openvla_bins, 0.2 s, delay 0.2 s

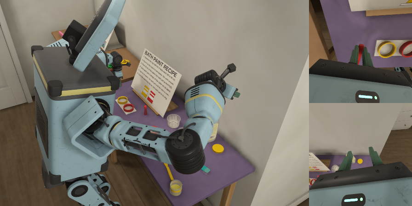R 314 -46 1116, 62 13 78, 66 45 -60, 50. L -244 -131 1904, 4 79 61, 28 57 -77, 13. Base. Camera 1127, 0 -79 -61

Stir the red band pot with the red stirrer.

128 128 128 128 128 128 115 148 140 99 126 148 123 1 128 128 128
